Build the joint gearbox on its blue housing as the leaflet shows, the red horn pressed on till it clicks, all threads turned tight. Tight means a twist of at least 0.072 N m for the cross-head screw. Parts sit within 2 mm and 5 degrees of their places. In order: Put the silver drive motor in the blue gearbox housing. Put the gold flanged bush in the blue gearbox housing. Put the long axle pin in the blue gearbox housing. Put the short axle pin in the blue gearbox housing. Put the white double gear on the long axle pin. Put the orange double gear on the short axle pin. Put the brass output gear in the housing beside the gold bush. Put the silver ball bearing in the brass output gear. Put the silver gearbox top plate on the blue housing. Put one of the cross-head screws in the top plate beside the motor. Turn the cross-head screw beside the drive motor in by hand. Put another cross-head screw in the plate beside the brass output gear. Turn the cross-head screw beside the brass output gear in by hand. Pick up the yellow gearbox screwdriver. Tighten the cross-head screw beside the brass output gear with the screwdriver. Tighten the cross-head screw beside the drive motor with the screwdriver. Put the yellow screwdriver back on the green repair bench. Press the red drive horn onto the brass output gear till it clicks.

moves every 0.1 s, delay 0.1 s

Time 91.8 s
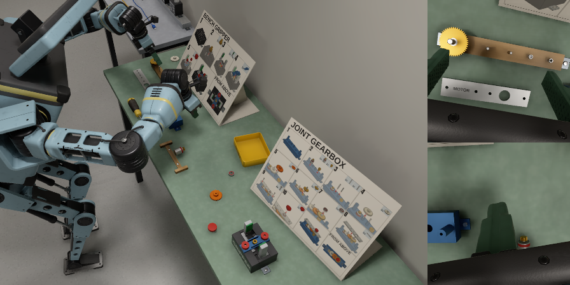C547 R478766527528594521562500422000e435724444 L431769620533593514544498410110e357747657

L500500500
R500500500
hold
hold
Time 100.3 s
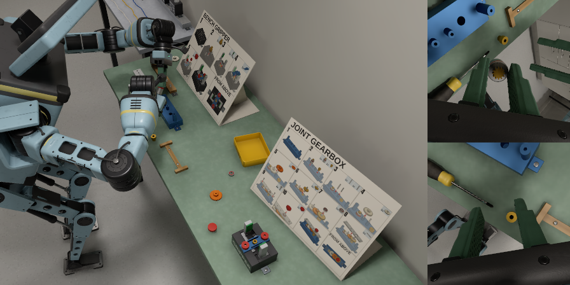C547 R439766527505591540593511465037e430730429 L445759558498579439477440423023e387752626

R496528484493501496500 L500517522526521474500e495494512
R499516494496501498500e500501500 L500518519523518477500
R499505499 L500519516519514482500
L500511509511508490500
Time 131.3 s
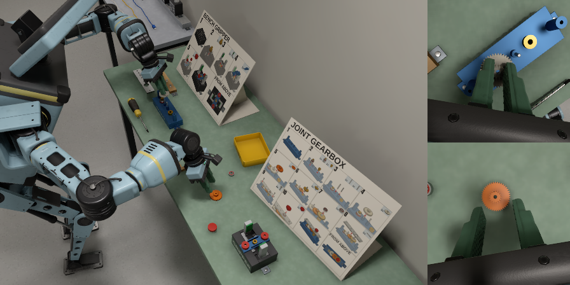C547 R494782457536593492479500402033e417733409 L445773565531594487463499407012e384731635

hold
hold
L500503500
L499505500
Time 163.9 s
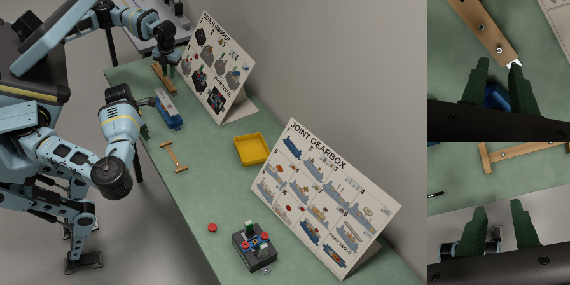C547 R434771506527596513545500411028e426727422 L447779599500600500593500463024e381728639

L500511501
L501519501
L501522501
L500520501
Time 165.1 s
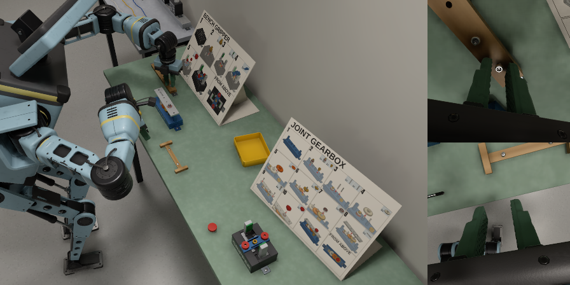C547 R434771506527596513545500411028e426727422 L447791599500600500593500463010e381734639

hold
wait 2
L500494500
L500486500
L500477499500499500500
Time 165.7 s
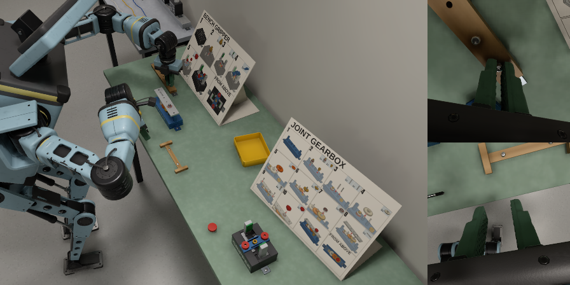C547 R434771506526596513545500411028e426727422 L447790599500600500593500463007e381734639

L498471496500497500500
L494465485500490500500
L489464473501482501500
L484473462501475501500
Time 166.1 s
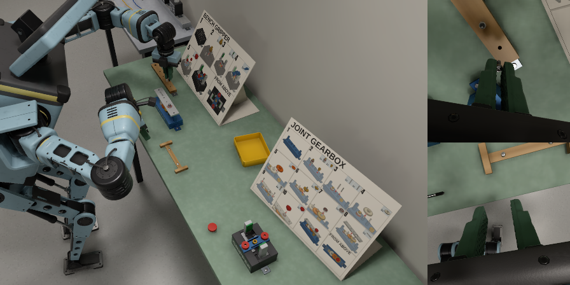C547 R434771506527596513545500411028e426727422 L446778597500600500595499470007e381728639

L482486458500471500500
L485499464500475500500
L490506476500483501500
L495506488500491501500
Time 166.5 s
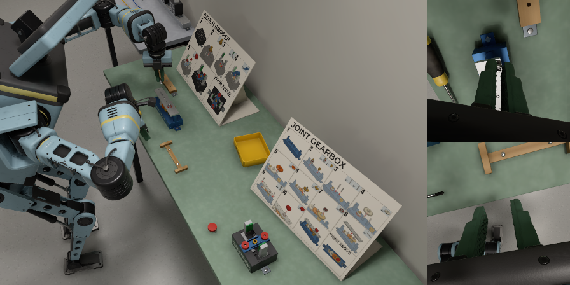C547 R434771505527596513545500411028e426727422 L439771581500600501600500507007e385724634

L498503496
hold
hold
L500502499
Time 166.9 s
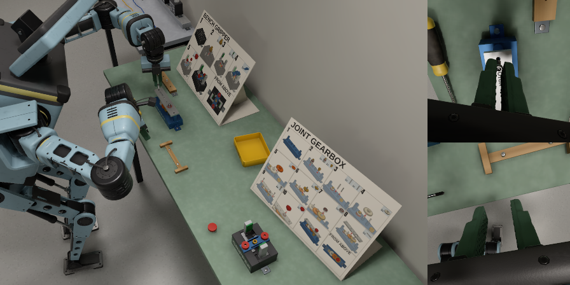C547 R434771506527596513545500411028e426727422 L438773577499600501599501514007e386725633

L500504498
L500505499
L500504500e499498501
L500504500
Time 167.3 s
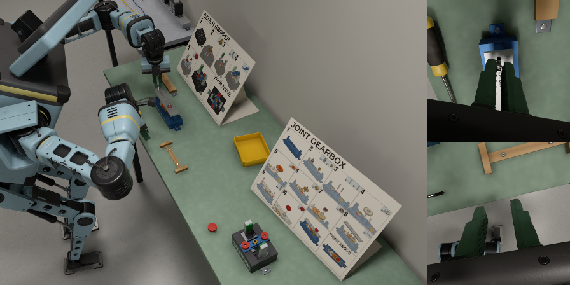C547 R434771506527596513545500411028e426727422 L438774577499600501599501514007e386726632

L500503500
hold
hold
hold
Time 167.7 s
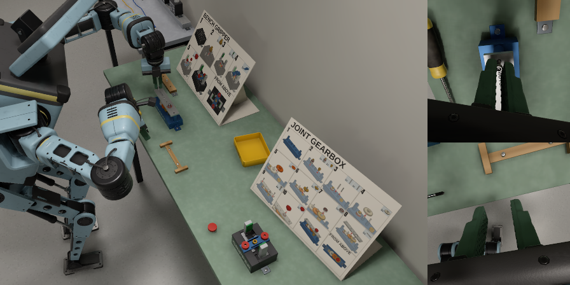C547 R434771506527596513545500411028e426727422 L438775577499600501599501514007e386726632

L500503500
L500505500
L500506500
L500505500500503500500
L500503500500523500500
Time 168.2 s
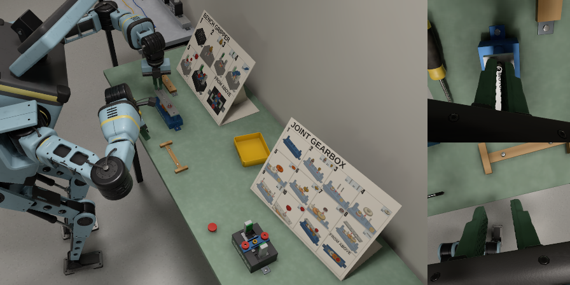C547 R434771506527596513545500411028e426727422 L438777577499600501599501514007e386726633

L501501500499545500500
L501501500499556500500
L500501500499557500500
L500501500500557500500
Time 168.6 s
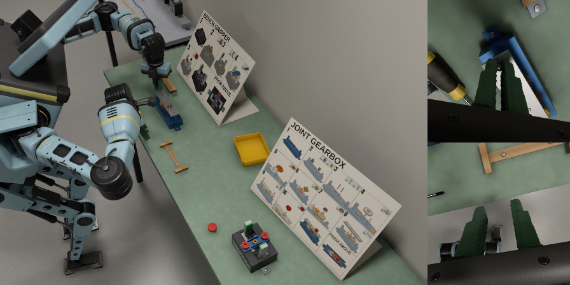C547 R434771506527595513545500411028e426727422 L438778577499600501592501461007e386728633

L500501500500557501500
L500501500500558501500
L500501500500558501500
L500501500500558500500
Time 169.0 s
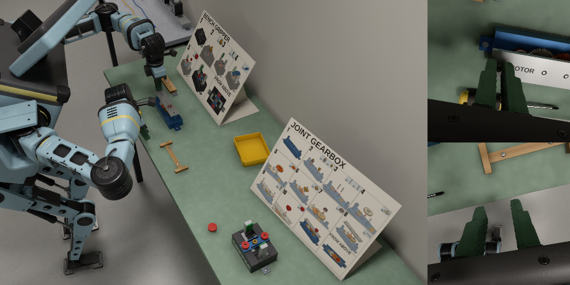C547 R434771506527596513545500411028e426727422 L438778577499600501531501405007e386728633

L500501500500557501500e500498500
L500501500500557501500
L500501500499557501500
L500501500499557501500
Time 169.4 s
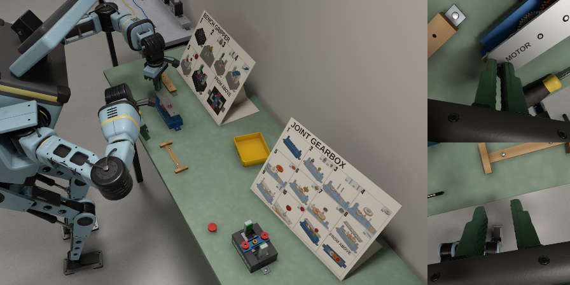C547 R434771506526596513545500411028e426727422 L438778577499600501449501414007e386728633

L500501500500557500500
L500501500500558500500
L500501500500558501500
L500501500500557501500
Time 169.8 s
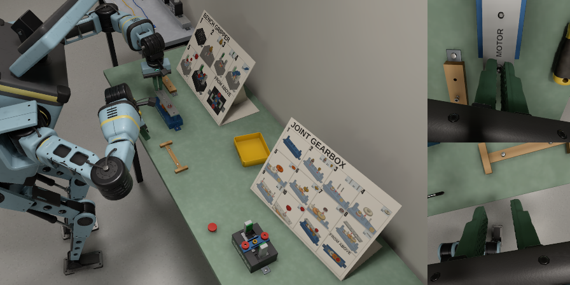C547 R434771506527596513545500411028e426727422 L438778577500600501402500482007e386729633

L500501500499557501500
L500501500499558501500e500498500
L500501500500557501500
L500501500500557501500
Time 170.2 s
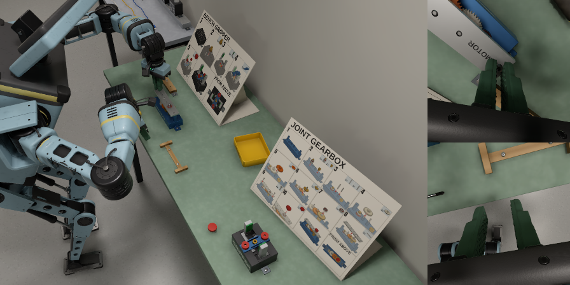C547 R434771506527596513545500411028e426727422 L438778577500600500422500562007e386729633

L501501500500558501500
L501501500500558501500
L501501500500557500500
L501501500500557500500
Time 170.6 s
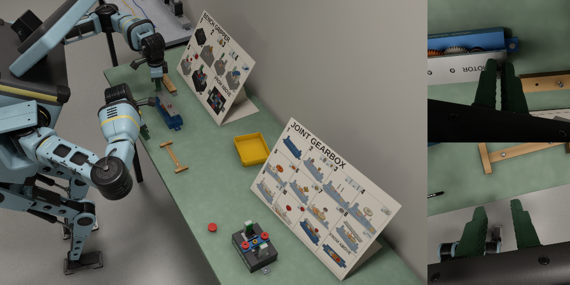C547 R434771506527596513545500411028e426727422 L438778577499600501496499600007e386730633

L501501500500553500500
L501501500500534500500
hold
L501501500500502500500
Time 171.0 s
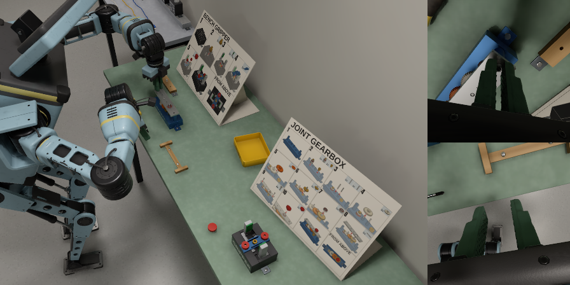C547 R434771506527596513545500411028e426727422 L438778577500600501562499579007e386730633

hold
hold
L501501500500499500510
L501501500500499500507
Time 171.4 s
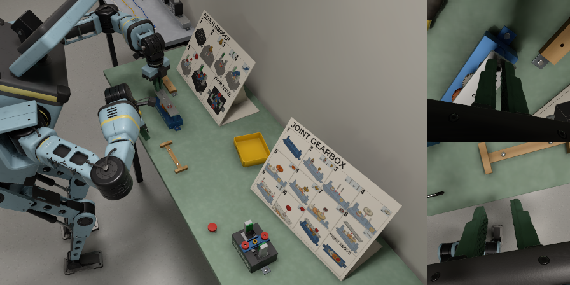C547 R434771506527596513545500411028e426727422 L438778577500600501563500577007e386730633

hold
hold
L499499500500496500500
L500499500500477500500
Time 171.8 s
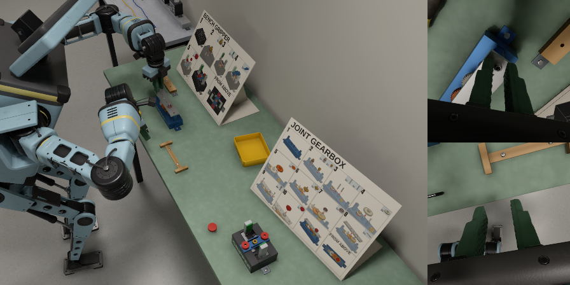C547 R434771506527596513545500411028e426727422 L438778577499600501563500578014e386730633

L500500500500456499500e500497500
L500501500500446499500
L500500500500444500500
L500500500500444500500
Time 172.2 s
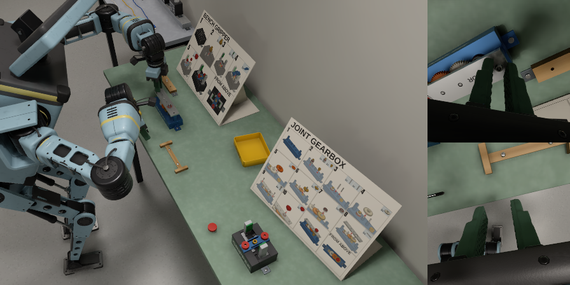C547 R434771506527595513545500411028e426727422 L438778577500600501514499599014e386729633

L500499500500444499500
L500500500501445499500
L500500500500445500500e500496500
L500500500500444500500
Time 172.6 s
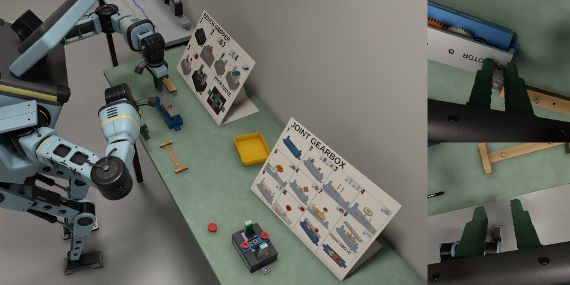C547 R434771506527596513545500411028e426727422 L438778577500600501437499577014e386730633

L500499501500444499500
L500500500501444499500
L500500500500444499500
L500500500500444500500
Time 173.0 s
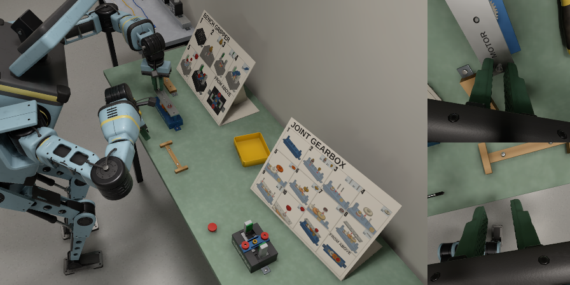C547 R434771506527596513545500411028e426727422 L438778577500600501400499505014e386729633

L500500500500444500500
L500500500500444499500e501497499
L500500500501444499500
L500500500501445500500
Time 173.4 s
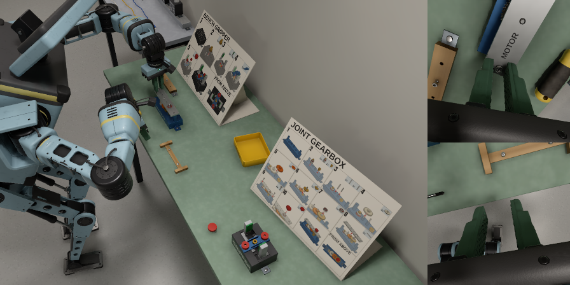C547 R434771506527596513545500411028e426727422 L438778577499600501429500430014e386729633

L500500500500444500500
L500500500500444499500
L500500500501444499500e499496501
L500500500501444499500
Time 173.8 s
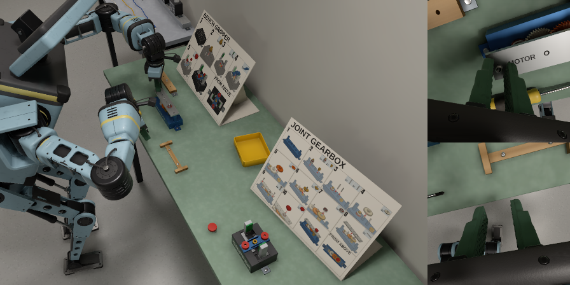C547 R434771506527596513545500411028e426727422 L438778577499600501504501400014e386729633

L500499500500444499500
L500500500500444500500
L500500500500444500500
L500500500500445500500
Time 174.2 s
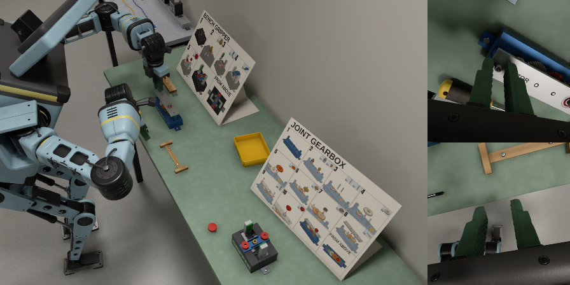C547 R434771506527596513545500411028e426727422 L438778577500600501576501435014e386728633

L500500500500444499500e500495500
L500500500501444499500
L499500500501448500500
L500500500500467500500
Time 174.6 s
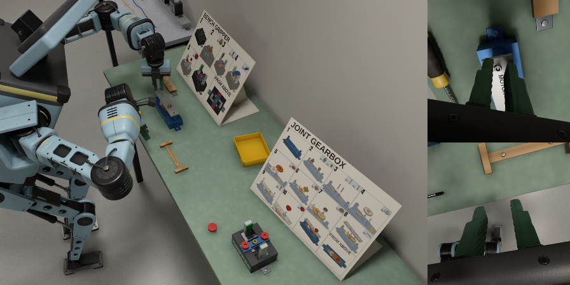C547 R434771506526596513545500411028e426727422 L438778577500600501599500513014e386727633

L500500500
hold
L500500500500500500500
hold
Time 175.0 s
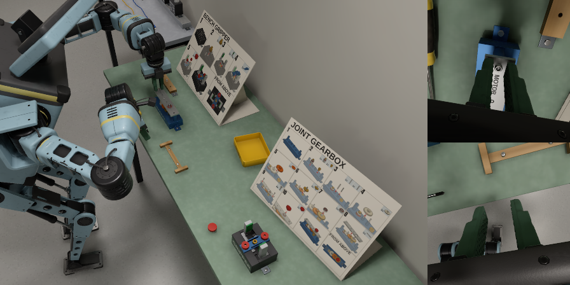C547 R434771506527596513545500411028e426727422 L438778577499600501591500541014e386727633

L500500500500500500486
hold
hold
hold
L500500500500504500500
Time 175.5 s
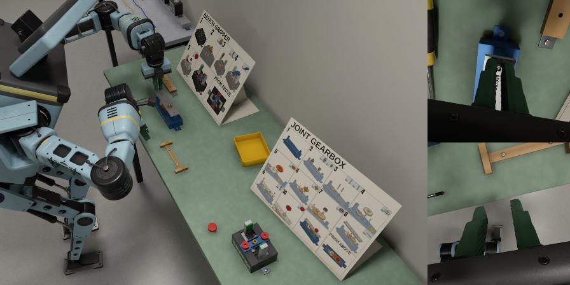C547 R434771506527596513545500411028e426727422 L438778577499600501591500541007e386727633

L500500500500523500500
L500500500500544500500
L500500500500554501500
L500500500500556501500
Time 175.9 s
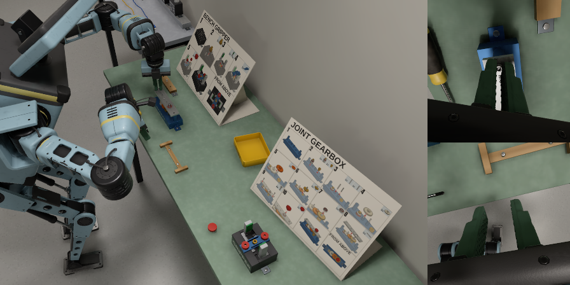C547 R434771506527596513545500411028e426727422 L438778577500600501600500499007e386727633

L500500500499556501500
L500500500499556501500
L500500500500555501500
L500500500500556500500
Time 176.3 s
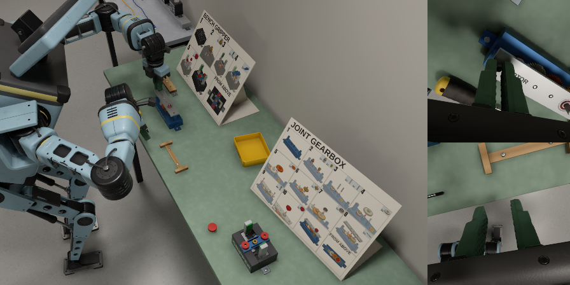C547 R434771506527596513545500411028e426727422 L438778577499600501566501425007e386728633

L500500500500556500500
L500500500500556501500e499498501
L500500500500556501500
L500500500500556501500
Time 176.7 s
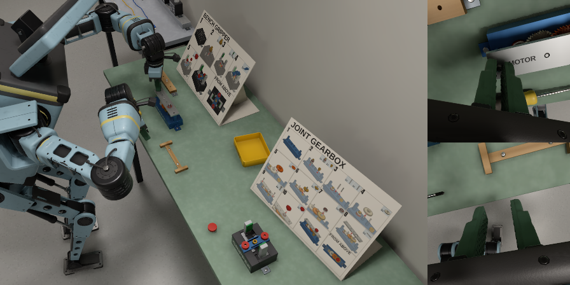C547 R434771506526596513545500411028e426727422 L438778577499600501490501401007e386728633

L500500500499556501500
L500500500499556501500
L500500500499556500500
L500500500500556500500
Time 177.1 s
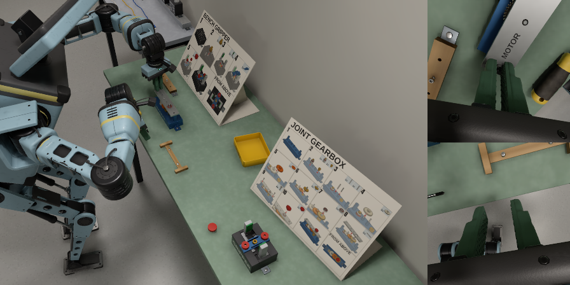C547 R434771506527596513545500411028e426727422 L438778577499600501419500441007e386729633

L500500500500556501500
L500500500500556501500e499498501
L500500500499556501500
L500500500499556501500
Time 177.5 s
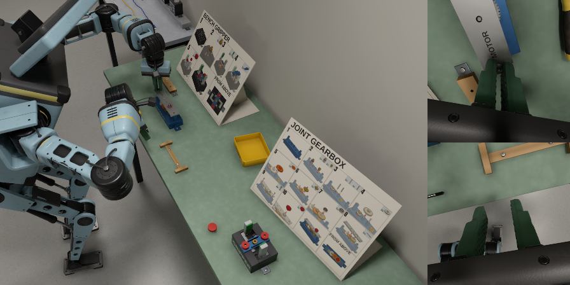C547 R434771506526596513545500411028e426727422 L438778577500600501402499520007e386729633

L500500500500556501500
L500500500500555500500
L500500500500556500500
L500500500500556501500
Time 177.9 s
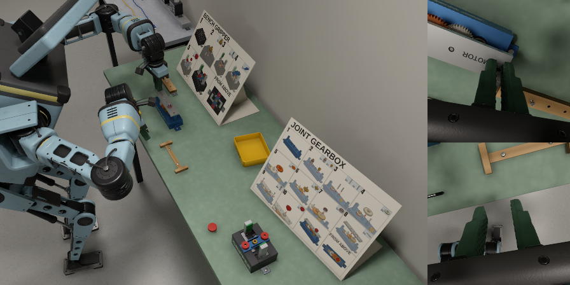C547 R434771506527596513545500411028e426727422 L438778577500600501448499586007e386730633

L500500500499556501500
L500500500499556501500e500498500
L500500500500556501500
L500500500500552500500
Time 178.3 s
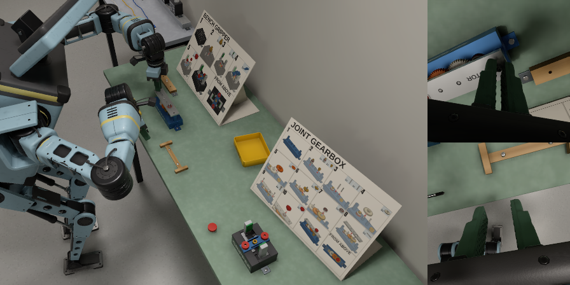C547 R434771506527596513545500411028e426727422 L438778577499600501528500596007e386730633

L500500500500533500500
L500500500500512500500
hold
hold
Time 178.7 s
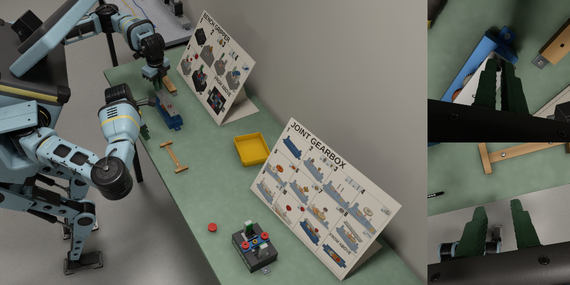C547 R434771506527596513545500411028e426727422 L438778577500600501564500577007e386730633

L500500500500500500510
L500500500500500500507
hold
hold
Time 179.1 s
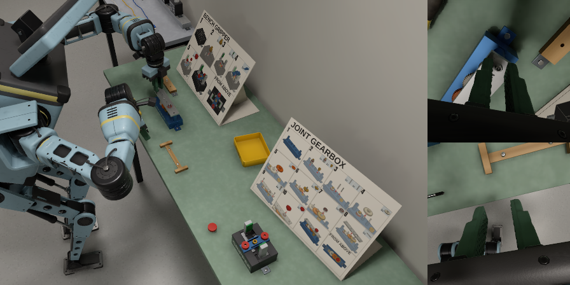C547 R434771506527596513545500411028e426727422 L438778577500600501564500577014e386730633

L500500500500496500500
L500500500500477500500
L500500500500456500500
L500500500500446500500
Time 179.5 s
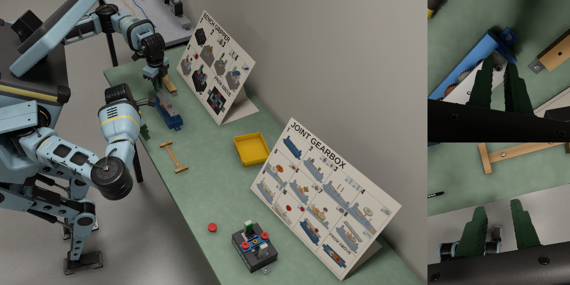C547 R434771506527596513545500411028e426727422 L438778577499600501544499590014e386730633

L500500500500444499500
L500500500501444499500e500496500
L500500500500445500500
L500500500500445500500
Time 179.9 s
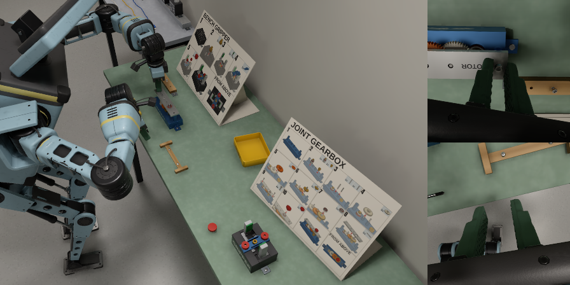C547 R434771506526596513545500411028e426727422 L438778577499600501464499593014e386730633

L500500500500444499500
L500500500501444499500
L500500500500444499500
L500500500500444499500e500497500
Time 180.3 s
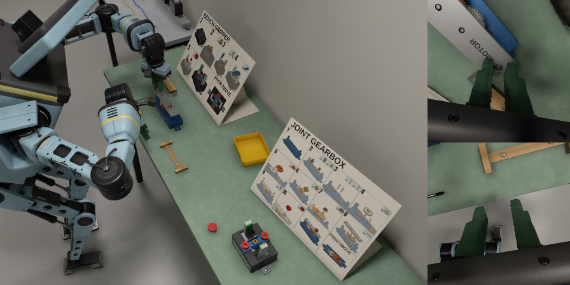C547 R434771506527596513545500411028e426727422 L438778577499600501407499536014e386729633

L500500500500444500500
L500500500500444500500
L500500500500444500500
L500500500501444499500
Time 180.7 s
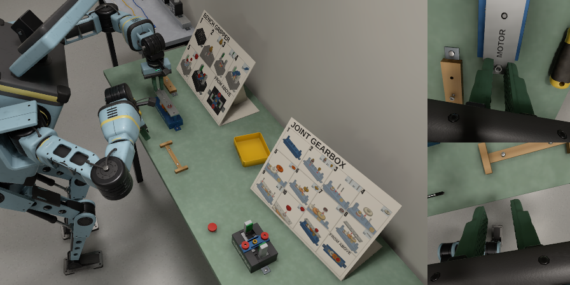C547 R434771506527596513545500411028e426727422 L438778577499600500411499455014e386729633

L500500500501444499500
L500500500500444499500e500497500
L500500500500445500500
L500500500500445500500
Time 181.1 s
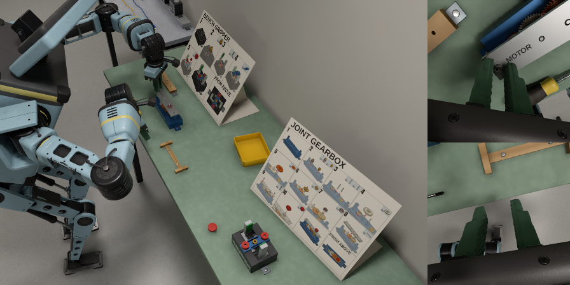C547 R434771506527596513545500411028e426727422 L438778577500600501473500404014e386729633

L500500500501444500500
L501500500501444499500
L500500500501444499500
L500500500500444499500e500496500
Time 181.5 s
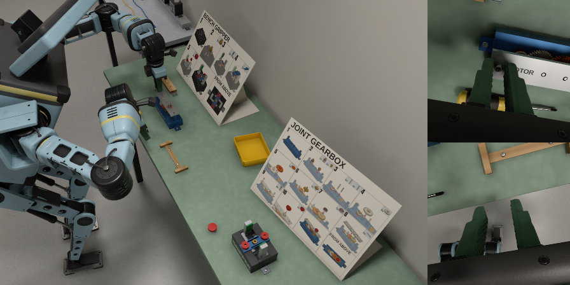C547 R434771506526596513545500411028e426727422 L438778577500600501552501415014e386728633

L500500500500444499500
L500500500500445500500
L500500500500444500500
L500500500500444500500
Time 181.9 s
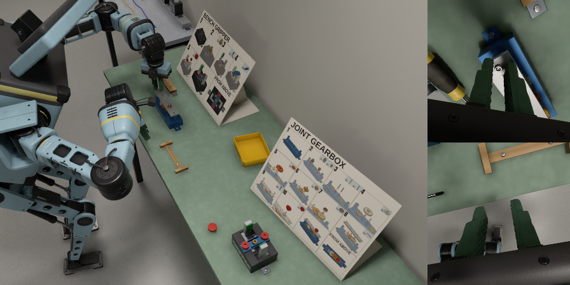C547 R434771506527596513545500411028e426727422 L438778577499600501598501481014e386728633

L500500500500448500500
L500500500500467500500
L500500500500488500500
hold
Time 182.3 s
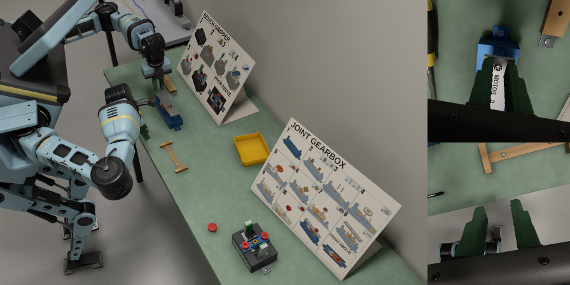C547 R434771506527596513545500411028e426727422 L438778577499600500592500540014e386728633

hold
L500500500500500500486
hold
hold
hold
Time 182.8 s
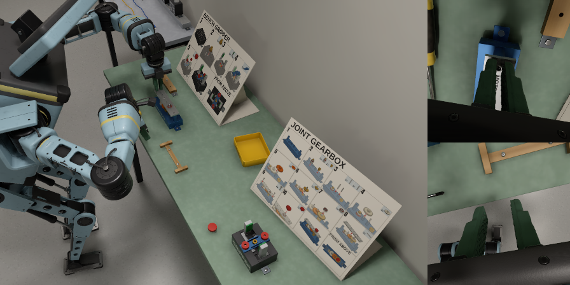C547 R434771506527596513545500411028e426727422 L438778577499600500591501541007e386728633

L500500500500504500500
L500500500500523500500
L500500500500544500500e500497500
L500500500500554500500
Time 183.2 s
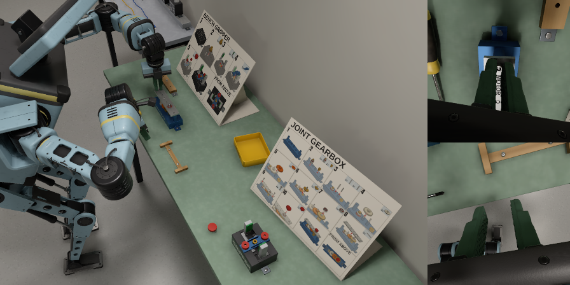C547 R434771506527596513545500411028e426727422 L438778577499600500598501518007e386728633

L500500500500556500500
L500500500500556500500
L500500500500556501500
L500500500500555501500
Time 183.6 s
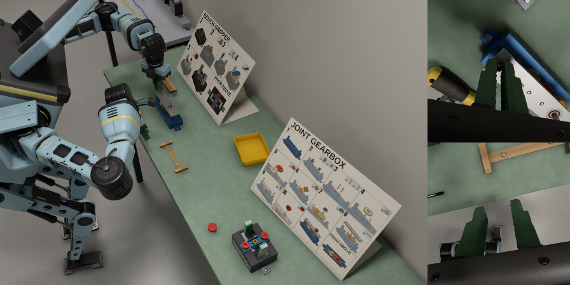C547 R434771506527596513545500411028e426727422 L438778577500600501580501440007e386728633

L501500500499555501500
L501500500499556500500
L501500500499556500500
L501500500500556500500
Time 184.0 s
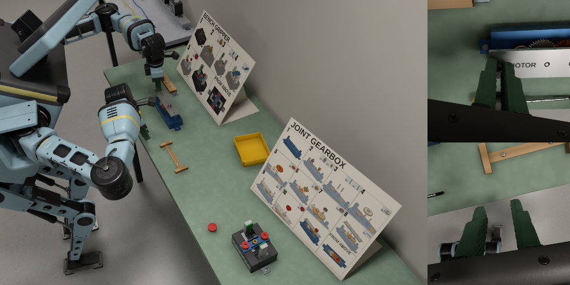C547 R434771506527596513545500411028e426727422 L438778577499600501510501400007e386729633

L500500500500556500500e500497500
L500500500499556500500
L500500500499556501500
L501500500500556501500
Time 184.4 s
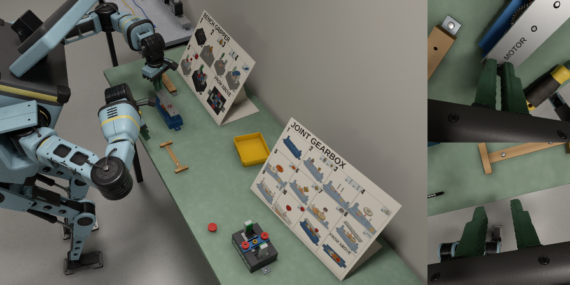C547 R434771506527596513545500411028e426727422 L438778577500600501433500426007e386728633

L501500500500556500500
L500500500499556500500
L500500500499555501500
L500500500500556501500
